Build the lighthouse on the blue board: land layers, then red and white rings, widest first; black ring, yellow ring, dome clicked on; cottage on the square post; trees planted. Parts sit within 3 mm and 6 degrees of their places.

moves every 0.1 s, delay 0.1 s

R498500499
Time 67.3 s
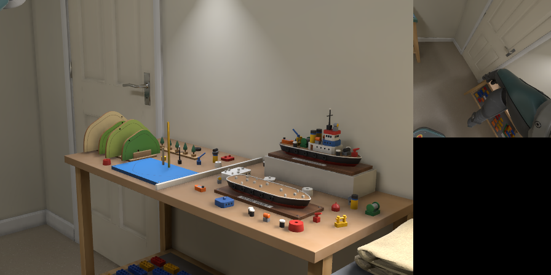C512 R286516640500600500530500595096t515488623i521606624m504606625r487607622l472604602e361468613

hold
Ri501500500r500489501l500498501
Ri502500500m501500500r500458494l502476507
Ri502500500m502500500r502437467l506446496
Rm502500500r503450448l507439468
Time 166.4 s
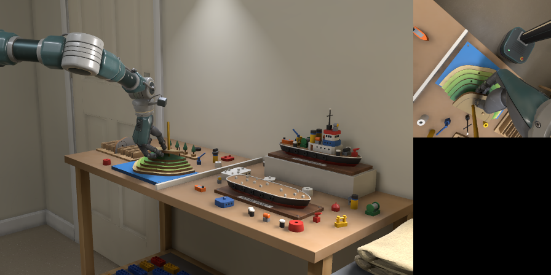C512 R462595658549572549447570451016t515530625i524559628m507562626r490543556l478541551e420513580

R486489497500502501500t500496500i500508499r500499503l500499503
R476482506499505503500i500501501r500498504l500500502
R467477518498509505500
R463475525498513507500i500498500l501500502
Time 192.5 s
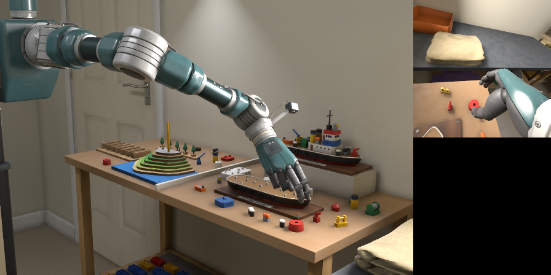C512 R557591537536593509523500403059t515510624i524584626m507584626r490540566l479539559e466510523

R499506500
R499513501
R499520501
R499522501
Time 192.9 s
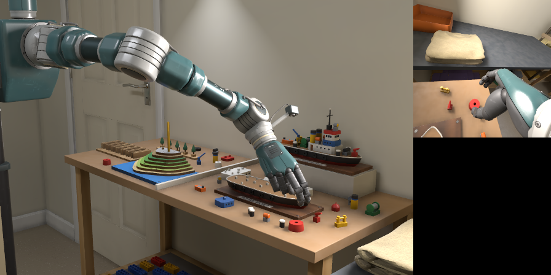C512 R557594537536593509523500403059t515510624i524584626m507584626r490540566l479539559e467510524

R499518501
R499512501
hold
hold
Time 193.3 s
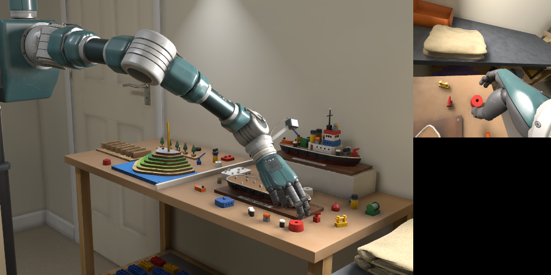C512 R557602537536593509523500403059t515510624i524584626m507584626r490540566l479539559e470512528

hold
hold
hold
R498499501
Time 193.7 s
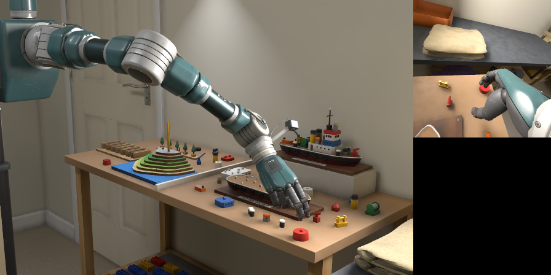C512 R557602537536593509523500403059t515510624i524584626m507584626r490540566l479539559e471512528

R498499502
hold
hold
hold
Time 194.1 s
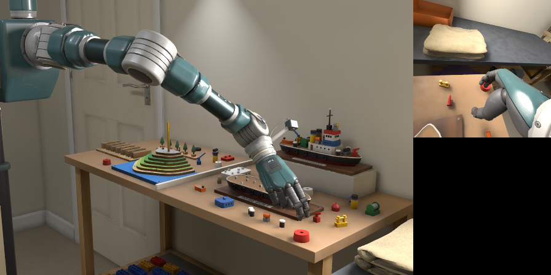C512 R557602538536593509523500403059t515510624i524584626m507584626r490540566l479539559e471512528

R498489499
R498480496501502499500
R497475483500508499500
R496479470500514500500
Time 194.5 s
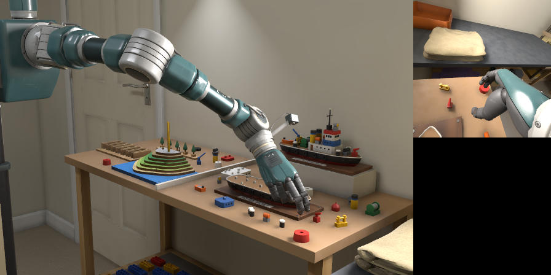C512 R557597536537593508521501402059t515510624i524584626m507584626r490540566l479539559e469511526

R499497465500517500500
R502515470500515500500
R502522483500509500500
R500518494500504500500
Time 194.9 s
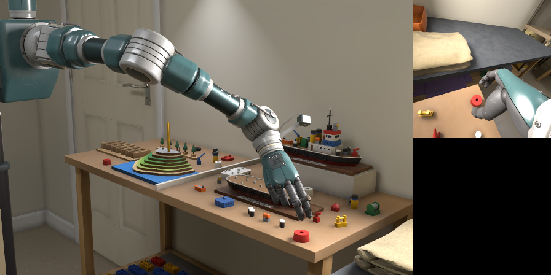C512 R558598523537593500499501400059t515510624i524584626m507584626r490540566l479539559e470511527

R498509499
R498502500499501499500
hold
R498499501500500500500
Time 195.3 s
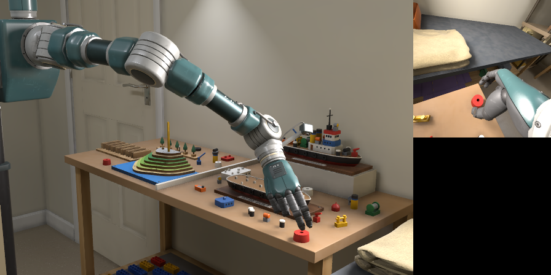C512 R558602522538592499497500400059t515510624i524584626m507584626r490540566l479539559e472513530

hold
hold
R498504500t500503500i500497500m500497500
R498510501t500505500i500495500m500495500
R497516501t500505500m500495500
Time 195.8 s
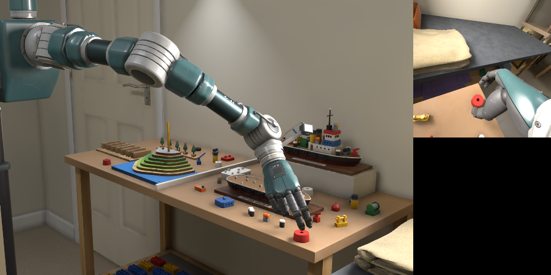C512 R558602522538593499497500400058t515510624i524583626m507584626r490540566l479539559e472513530

R497518501t500505500i500495500m500495500
R498516500t500504500i500495500m500495500
R498511500t500504500i500494500m500494500
R498505500t500504500i500494500m500494500
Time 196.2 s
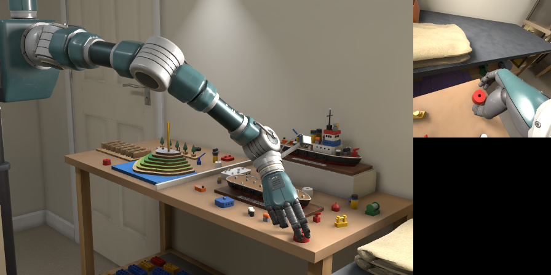C512 R557610523538593499497500400046t515516624i524576626m507577626r490540566l479539559e474516533

Rt500504500i500494500m500494500
Rt500504500i500494500m500494500
Rt500504500i500494500m500494500
Rt500504500i500494500m500494500
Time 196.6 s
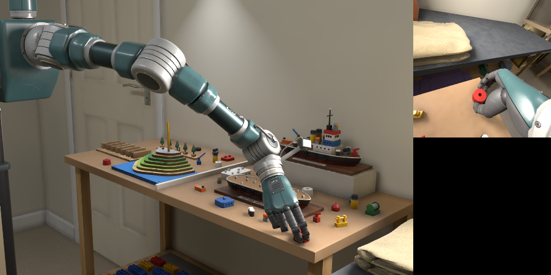C512 R557611523538593499497500400034t515521624i524569626m507570626r490540566l479539559e475517534

Rt500501500i500498500m500499500
Rt500507499i499497499m499497499r500500499
Rt501513497i499495498m499495497r500500497l501500498
Rt501516496i499493497m499493497
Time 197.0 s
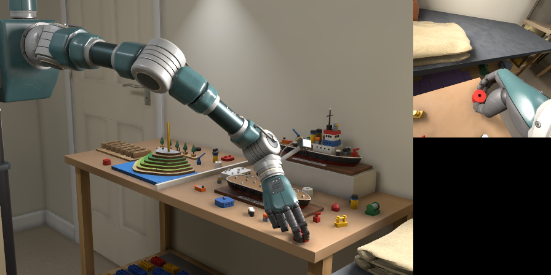C512 R557611523538593499497500400030t515521625i524566626m506568626r490540565l479539559e475517534

Ri499493498r500500497l501501497
Rt501513497r500500497
Rt501510498m500495499l501500498
Rr500500497l500500498
Rl500500498
R498499500i499494499r500501497l500500498
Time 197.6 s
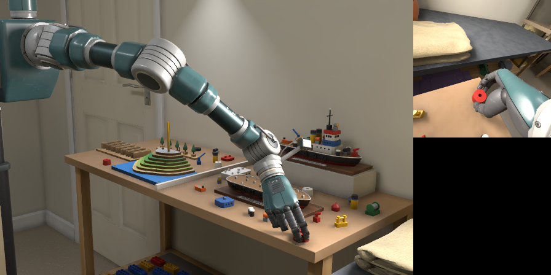C512 R557611523538593499497500400029t515522624i524566625m506567625r490540560l479539555e475517534

hold
Rr500501498l500501498
hold
R498495500
R498488500500499500500r499501499l500501499
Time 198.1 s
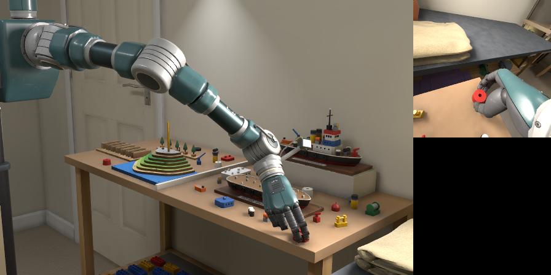C512 R557611523538593499497500400029t515522624i524566626m506567625r490541557l478541552e475517534

R498474500500497500500
R497459501500495500500
R495451507500492500500r500502499
R490454518500487500500t501512498i499493498m500494498
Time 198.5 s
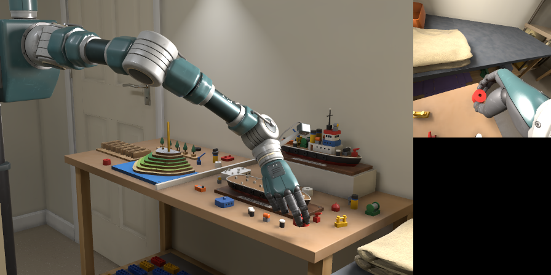C512 R557599523538593501502500400029t515522624i524566626m506567625r490542556l478541551e471512528

R486464529500483500500t501514498i499492498m500493498
R483476537500481500500t501515497i499491498
R482484541501480500500i499492498
R481487542501480500500e485500487
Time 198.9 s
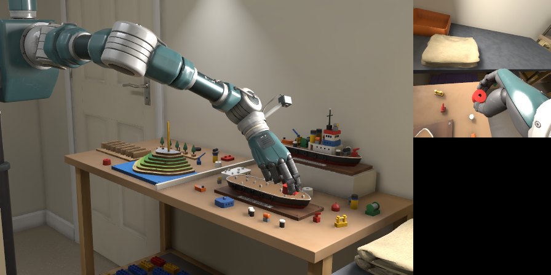C512 R551585536536593510526500404029t515523624i524566626m506567626r490543556l478541551e461507518

R481487541500480500500t501514497e487502489
R481487542500480500500t501512497i499493498m500494498
R481486542501480500500t501511498i499494498m500495498
R481487542501480500500
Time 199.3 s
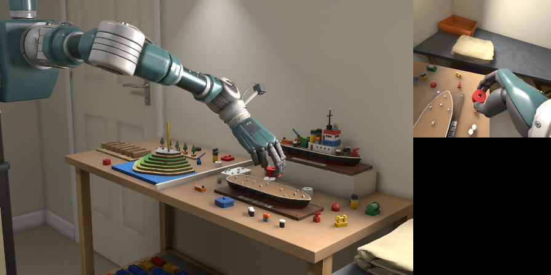C512 R543580553532593520553500415029t514522624i524565626m506567626r490543556l478541551e456506514

R481486541500481500500
R482486542500481500500
R482486542501480500500
R482486542501480500500
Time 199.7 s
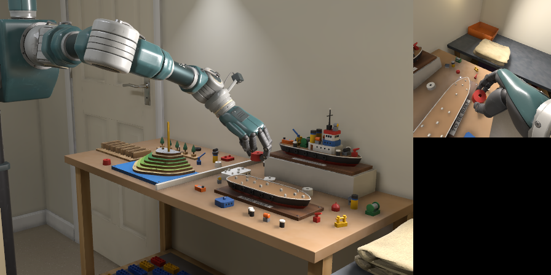C512 R535574570526592528574499433029t514522624i524565625m506567625r490543556l478541551e454505512

R481486541500480500500
R481487542500480500500e502503501
R482487542501481500500e504504503
R482486542501481500500e505503503
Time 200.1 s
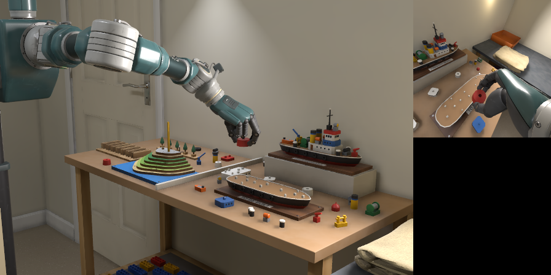C512 R527569587517593534590499457029t514522624i524565625m506567625r490543556l478541551e454505512

R482485542500480500500
R482486542500480499500
R482486543501480500500
R482486543501480500500
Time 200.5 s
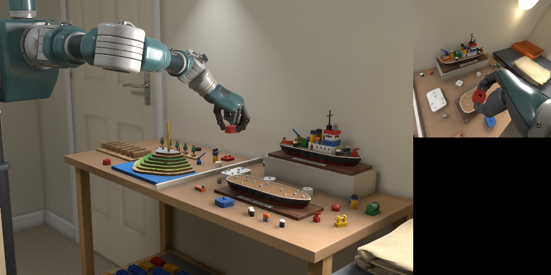C512 R519563605508592538599498484029t514522624i524565625m506567625r490543556l478541551e457506515

R482486542500481500500t502512498
R480487542500481500500
R479489541500480500500
R477491540501480499500
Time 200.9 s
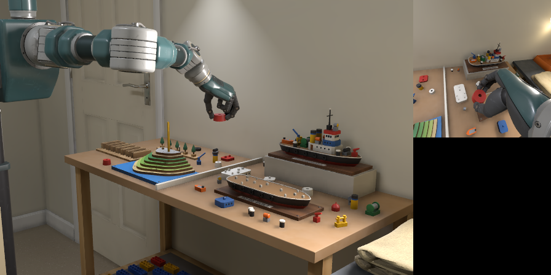C512 R511558622497592538599499512029t515522624i524565625m506567625r490543556l478541551e463507520

R475494538501480499500
R473496536500480500500
R472499535500481500500
R470501534500481500500
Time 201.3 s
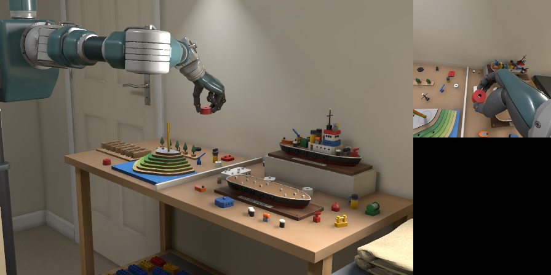C512 R500556637487593535592498540029t515522624i524566625m506567625r490543556l478541551e470508527

R467504533500481500500
R465506532500480500500
R464508531501480500500e515501521
R463509530501480500500e514501524
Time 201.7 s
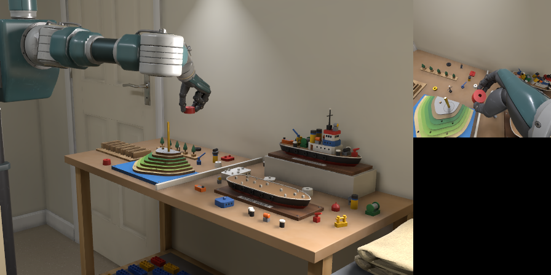C512 R486558650477593530577498564029t515522624i524566625m506567625r490543556l478541551e477511536

R464508528500481500500e513505524
R465509527500482500500e513507525
R472509522500486500500
R483509513500491500500
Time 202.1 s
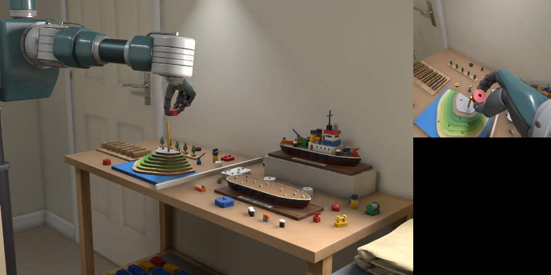C512 R472562662470593523557498582029t515522624i524566625m506567625r490543556l478541551e482512547

R491507505500496500500
R496504501
hold
hold
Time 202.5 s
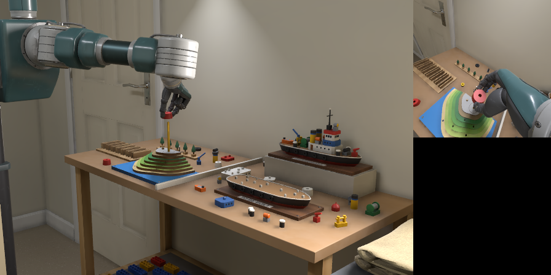C512 R469564664469593521553498585029t515522624i524566625m506567625r490543556l478541551e484513551

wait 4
R500504501499499499500
R501509501498499498500
R501512501
R500514501
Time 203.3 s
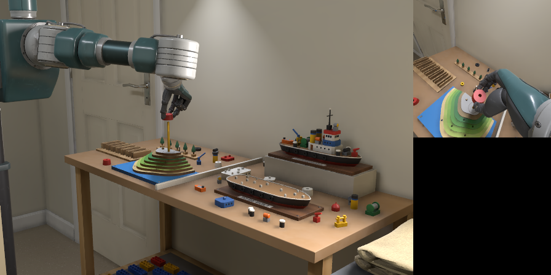C512 R469566664470593520552498585029t515522624i524566625m506567625r490543556l478541551e484514552

R498521500
R497529499
R498535499
R498537500
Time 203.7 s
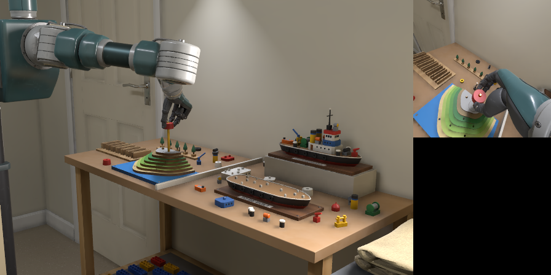C512 R470575664470593520552499585029t515522624i524566625m506567625r490543556l478541551e485517553

R497536500t502514497i499493498m500494498e501510506
R497532499t502512497m500495498e500510505
R497523499t502513497m500494498
R498515499t502514497i498492498m500493498
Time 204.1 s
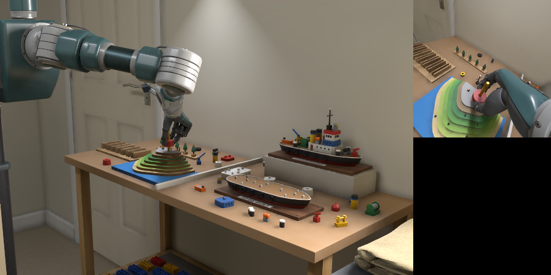C512 R470589664470593520552498585029t515523624i524566625m507567625r490543556l478541551e485522555

Rt502514497i498491498
hold
R498500500
hold
Rt501511498i499493498m500494498
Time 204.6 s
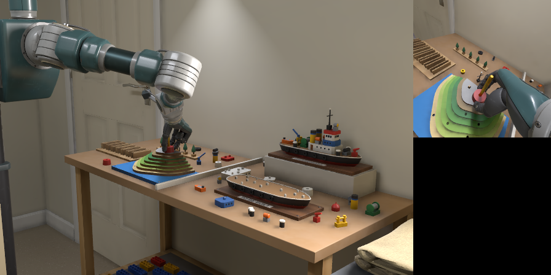C512 R470593664470593520552498585030t515523624i524567626m507568625r490543556l478541551e485524556

Rt500504499i500498499m500498499
R498501500t500499500i500501500m500501500
Rt500499500i500501500m500501500
Rt500498500i500502500m500502500
Rt500498500i500502500m500503500
R498499500t500495500i500507500m500507500r500499501l500499501
R499492500t500490500i500512500m500514500r500499502l501498503
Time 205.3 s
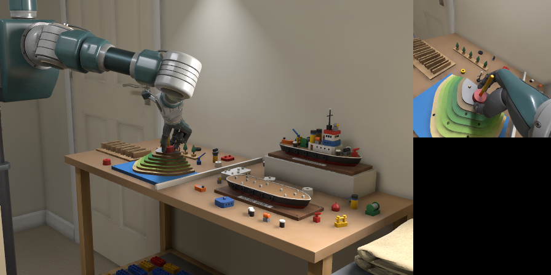C512 R470593664470593520552498585035t515520624i524570626m507570625r490543556l478541551e484524556

R501485499500501500500i500511500m499516500r500498506l501498505
R512481491499506500500t500495500m499507500r500499504
R524481482498510499500m499500500r500499506
R536487474498514499500m500497500r500499505l500500502
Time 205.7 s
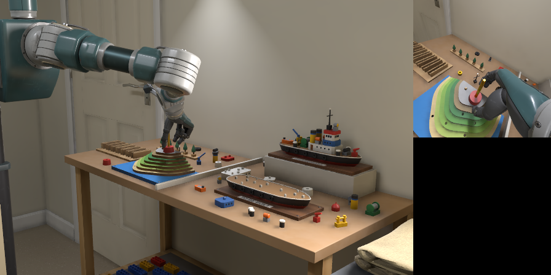C512 R473588662472594520557499582057t515512624i524582626m506584625r490541561l479539556e484522554

R542493470498515499500r500498503
R545496469498516499500r500500502l500500502
R545497469497516499500r500500501
R545497468497517499500l501500502
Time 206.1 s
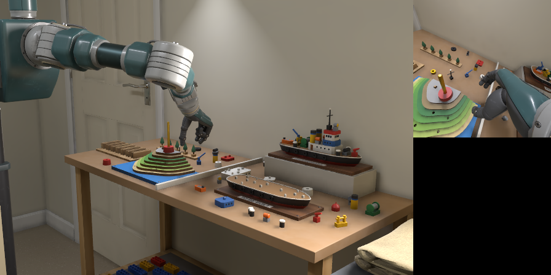C512 R491585650477595523573501568056t515511624i524582626m506582625r490540565l478539558e480517543

R545497468497517499500
R545497468497516499500
R545497468498516499500
R545497468498516499500
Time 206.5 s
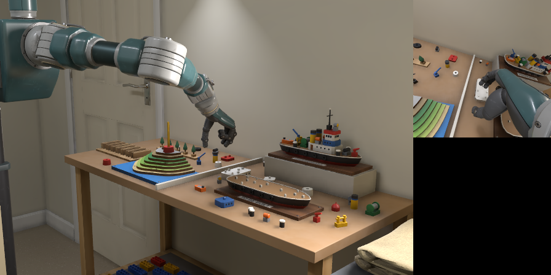C512 R511584637484596524587503549056t515511624i524582626m506582625r490540566l479539559e477515537

R544497468497517499500
R545497469497517499500
R545497470497516499500e502497501
R546497471497516498500e504497505
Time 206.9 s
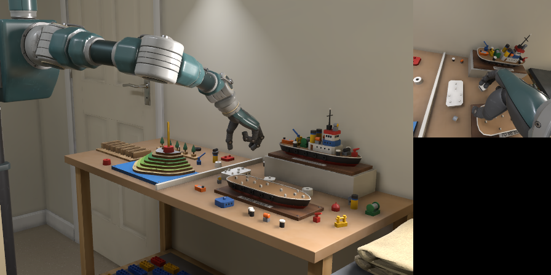C512 R531583624490596524596503527056t515511624i524582626m506582625r490540566l479539559e475513534

R547496473497516498500
R547497474497516499500
R548496475497517499500
R549496476497517498500
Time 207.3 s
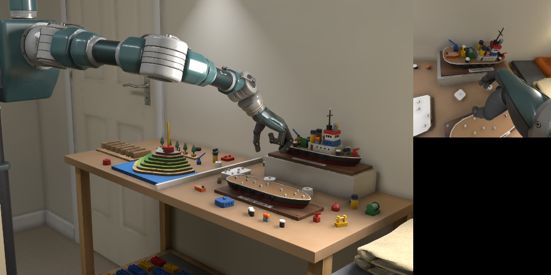C512 R552582613496597522600503504056t515511624i524582626m506582625r490540566l479539559e478513538

R548498477497516498500
R543511479497515498500
R536524484498514498500
R521537491498511499500
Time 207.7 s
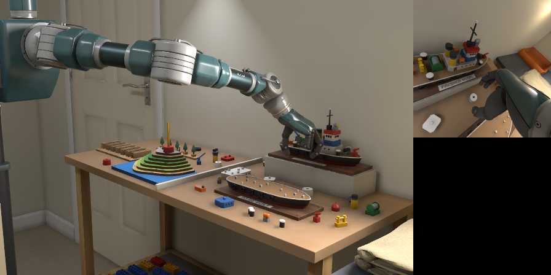C512 R572585604502598519598502481056t515511624i524582626m506582625r490540566l479539559e482516547

R507542496499507499500e507516524
R498535499499504499500
R497522500
R497510501
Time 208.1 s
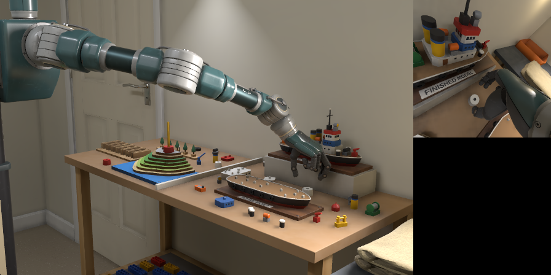C512 R576600603504598517596501472056t515512624i524582626m506582625r490540566l479539559e485522556

hold
R498499500
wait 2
R498504500t500505500i500495500m500495500
R498510500500501499500
R498516500t500505500i500495500m500495500
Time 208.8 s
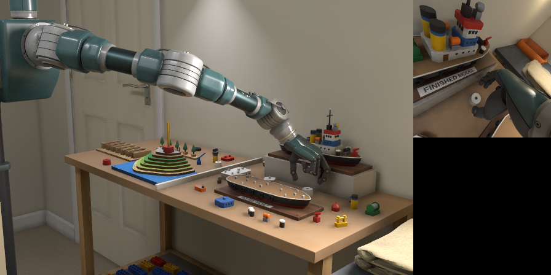C512 R576602603504598517596501472054t515512624i524581626m506581625r490540566l479539559e485523558

R499517500t500504500i500494500m500495500
R499515499t500504500i500494500m500495500
R498510500t500504500i500494500m500495500
R498504500t500504500i500494500m500495500
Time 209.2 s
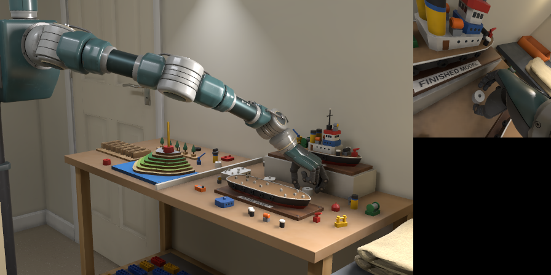C512 R576610603505598517596500471040t515518624i524573626m506574625r490540566l479539559e485527561

Rt500504500i500494500m500495500
R498499500t500504500i500494500m500495500
Rt500504500i500493500m500495500
Rt500504500i500493500m500495500
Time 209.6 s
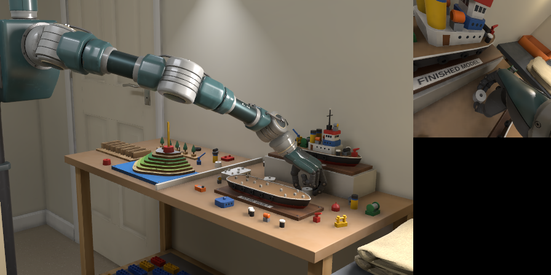C512 R576611603505598517596500471029t515523624i524566626m506568625r490540566l479539559e485528561

Rt500499500i500499499m500495500
Rt500504499i499496498m500499499
Rt501511498i499494498m500498499r500500499l500500499
Rt501517496i499492498m500496498r500500497l500500497
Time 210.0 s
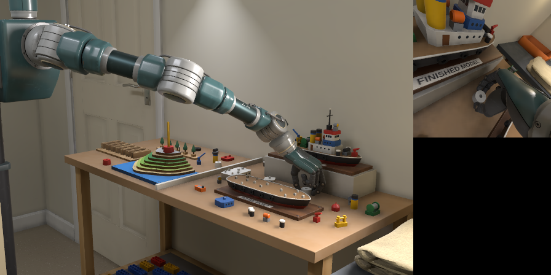C512 R576611603505598517596500471027t515522625i524563625m506564625r490540566l479539559e485528561

Rt502517496i499492498m500495498
R498497500i498491497m500494497r500500497l501500497
R498490500r500500497l501501498
R498480500m500494498l501501498
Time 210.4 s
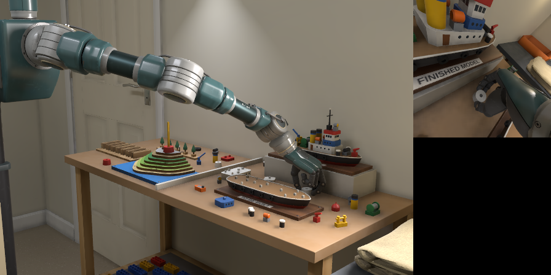C512 R576611603505598517596500471024t514524624i525563626m506565625r490540563l479539556e485528561

R498464500499499500500r500500497l500500498
R497451501499498500500
R490445503500495500500r500501497l500500498
R481449507501491500500e493477474
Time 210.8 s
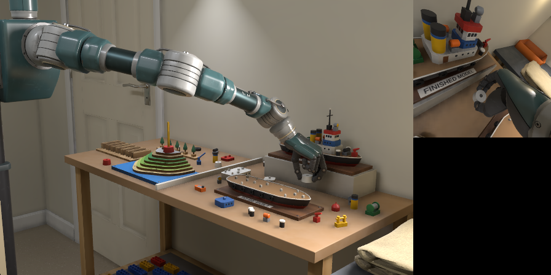C512 R576598603505599516596500472024t515524624i524563626m506564625r490540560l479540554e485522556

R469462511501486501500
R460475515500482501500r500501498l500501499
R455485517500480501500
R454488518500480501500
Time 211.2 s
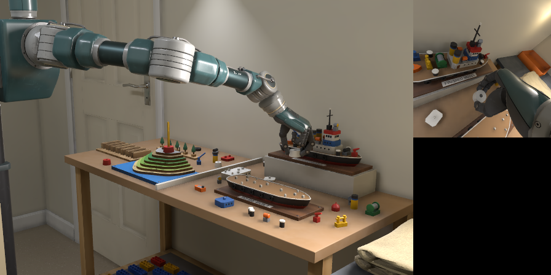C512 R565581607502598517599500490024t515524624i524563626m506564625r490541557l479540552e481514543

R454491519500480501500r499501499l500501499
R455491519501480501500
R455491520501479501500
R456490521501479501500
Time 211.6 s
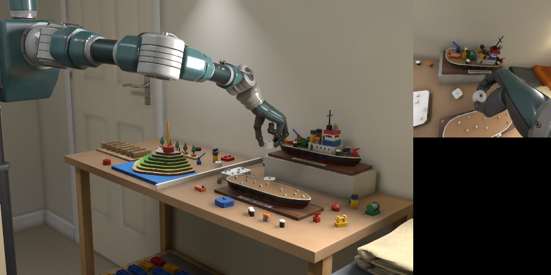C512 R546577614497599517598500519024t515524624i524563626m506564625r490542556l478542551e476512534

R457491523500480500500
R458491524500480500500
R458491525500480501500
R459491526501480501500
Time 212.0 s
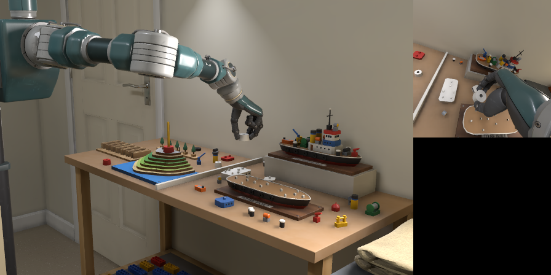C512 R528573622492599515589500546024t515524624i524563626m506564625r490542556l478542551e473510531

R459491527501480501500
R460491529500480501500
R460491530500480501500
R461491531500480501500
